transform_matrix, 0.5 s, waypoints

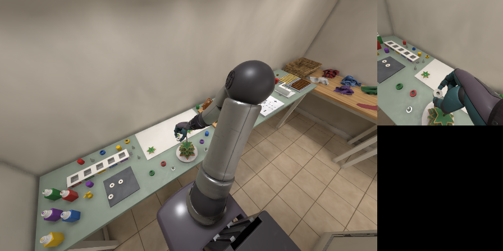R 424 -92 242, -7 36 -93, 98 22 1, 10, tips 16 30 124, 15 65 125, 7 45 62, -10 43 55, -22 42 51. Base. Camera 6 110 890, 55 -36 -76, -55 -84 0
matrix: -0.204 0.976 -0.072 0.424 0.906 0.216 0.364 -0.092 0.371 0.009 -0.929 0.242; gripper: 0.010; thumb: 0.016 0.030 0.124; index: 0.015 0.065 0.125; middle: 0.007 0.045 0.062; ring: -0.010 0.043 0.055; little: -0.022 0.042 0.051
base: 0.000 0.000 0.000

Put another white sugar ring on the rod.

matrix: -0.148 0.987 -0.055 0.422 0.918 0.158 0.364 -0.149 0.368 0.004 -0.930 0.246; gripper: 0.000; thumb: 0.016 0.040 0.121; index: 0.016 0.056 0.122; ring: -0.010 0.044 0.055; little: -0.021 0.041 0.051
